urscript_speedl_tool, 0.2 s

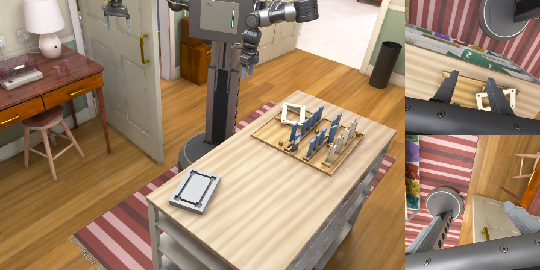R -433 745 1909, 0 100 0, -96 0 30, 110. L 257 875 1660, 0 100 0, 60 0 80, 50. Base. Camera 1141, 2 61 79, 100 -3 0

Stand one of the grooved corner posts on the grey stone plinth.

speedl(in_tool([0.000, 0.000, 0.000, 0.00, 0.00, 0.00]), a=5) # right
rq_move(0) # right
speedl(in_tool([-0.233, 0.038, 0.063, -0.01, 0.04, -1.47]), a=5) # left
rq_move(138) # left
set_base([0.000, 0.000, 0.00])
